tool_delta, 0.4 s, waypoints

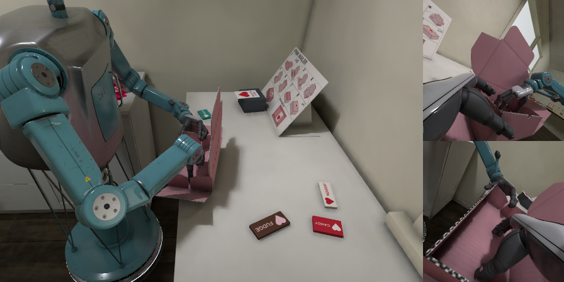R -47 680 690, 1 100 0, 25 -1 97, 84, tips 14 -2 125, 21 94 126, 3 100 125. L -73 633 837, -19 16 -97, -95 20 22, 80, tips 16 2 126, 21 -91 128, 7 -94 126. Base. Camera 1446, 1 61 79, 100 -2 0

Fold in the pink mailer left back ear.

R502497511502502499474t501511501i500495500m501493501 L495499501500500498506t499504499i500495498m497498499 B500500500
